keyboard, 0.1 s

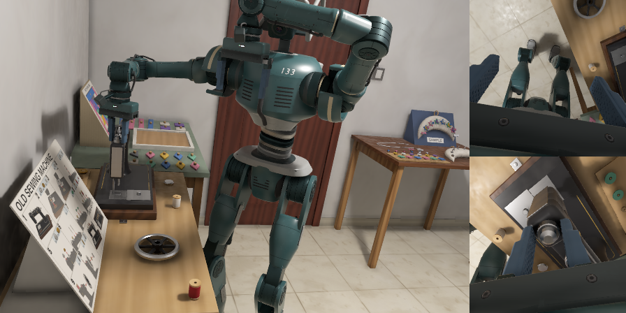R -325 390 1209, 0 100 0, -98 0 20, 31. L 35 154 1006, 0 100 0, -89 0 46, 110. Base. Camera 641, 4 32 95, 99 -13 0

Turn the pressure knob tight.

-
